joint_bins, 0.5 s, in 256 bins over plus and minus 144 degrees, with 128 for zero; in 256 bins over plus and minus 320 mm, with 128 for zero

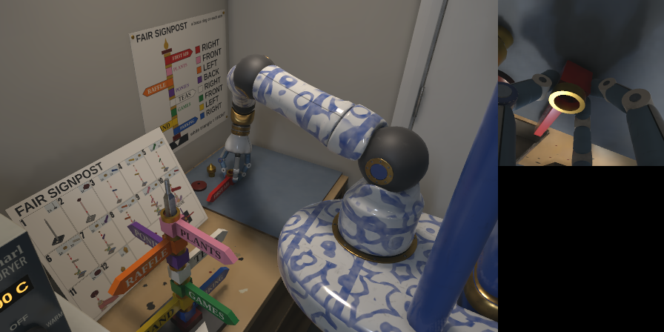R joints 10 75 -40 68 59 67 116, 549 -237 37, -1 25 -97, -100 -4 0, 23, tips 0 -32 148, 11 8 147, -10 8 147. Torso joints 572. Base. Camera -7 576 715, 44 -72 -54, -85 -53 1

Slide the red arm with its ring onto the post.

126 121 125 130 125 134 129 15 128 128 128 128 128 128 128 128 128 128 128 128 128
